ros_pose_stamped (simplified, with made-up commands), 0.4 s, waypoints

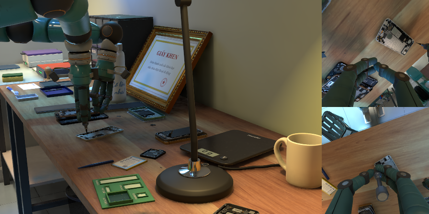R 498 -112 72, 1 0 -100, 24 97 0, 3, tips 0 -10 145, 12 8 146, -12 12 145. L 581 20 56, -28 -12 -95, -70 -65 29, 0, tips 0 4 145, 12 -4 146, -12 -5 146. Base. Camera 172 -1256 391, 43 87 -25, 90 -45 -2
right_pose: {position: {x: 0.4978, y: -0.1125, z: 0.0723}, orientation: {x: 0.122, y: 0.993, z: 0.000, w: 0.003}}
right_gripper: {position: 0.0032}
right_thumb: {thumb_x: 0.0000, thumb_y: -0.0102, thumb_z: 0.1446}
right_index: {index_x: 0.0115, index_y: 0.0081, index_z: 0.1460}
right_middle: {middle_x: -0.0115, middle_y: 0.0120, middle_z: 0.1454}
left_pose: {position: {x: 0.5811, y: 0.0198, z: 0.0561}, orientation: {x: 0.903, y: -0.400, z: -0.106, w: 0.115}}
left_gripper: {position: 0.0000}
left_thumb: {thumb_x: 0.0000, thumb_y: 0.0043, thumb_z: 0.1446}
left_index: {index_x: 0.0115, index_y: -0.0039, index_z: 0.1462}
left_middle: {middle_x: -0.0115, middle_y: -0.0051, middle_z: 0.1459}
base: {forward: 0.0000, left: 0.0000, turn_left: 0.000}

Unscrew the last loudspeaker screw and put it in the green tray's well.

right_pose: {position: {x: 0.4981, y: -0.1105, z: 0.0720}, orientation: {x: 0.344, y: 0.939, z: -0.001, w: 0.003}}
right_gripper: {position: 0.0000}
right_thumb: {thumb_x: 0.0000, thumb_y: 0.0095, thumb_z: 0.1338}
right_index: {index_x: 0.0115, index_y: -0.0016, index_z: 0.1411}
right_middle: {middle_x: -0.0115, middle_y: -0.0090, middle_z: 0.1345}
left_pose: {position: {x: 0.5813, y: 0.0201, z: 0.0564}, orientation: {x: 0.903, y: -0.399, z: -0.106, w: 0.115}}
left_thumb: {thumb_x: 0.0000, thumb_y: 0.0027, thumb_z: 0.1440}
left_index: {index_x: 0.0115, index_y: -0.0026, index_z: 0.1455}
left_middle: {middle_x: -0.0115, middle_y: -0.0041, middle_z: 0.1455}
base: {forward: 0.0002, left: 0.0000, turn_left: 0.000}
